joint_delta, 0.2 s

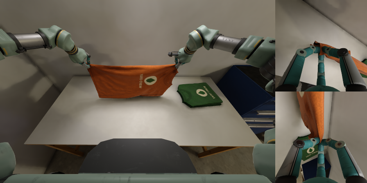R joints 105 40 -104 82 -120 77 -127, 684 -277 1185, 48 0 -87, 76 -50 42, 0, tips 0 -12 145, 3 4 142, -7 3 144. L joints 115 44 -124 79 -103 62 -12, 680 349 1186, 49 0 -87, 76 -50 42, 2, tips 0 10 144, 7 -5 143, -8 -5 143. Torso joints 513. Base. Head 0 48. Camera 107 0 1546, 67 0 -75, 0 -100 0

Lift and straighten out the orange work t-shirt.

R506520490547503524512510t500519489i483488485m521488483 L514522487552489518518509t500482490i479513484m522513483 B500500500 E500500
